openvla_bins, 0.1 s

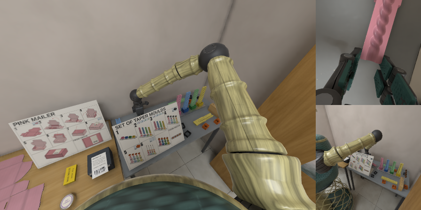R -138 106 867, 4 73 68, 32 63 -70, 36. Base. Camera 721, 0 -74 -67

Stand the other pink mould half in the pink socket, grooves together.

133 113 118 131 135 120 78 128 128 128
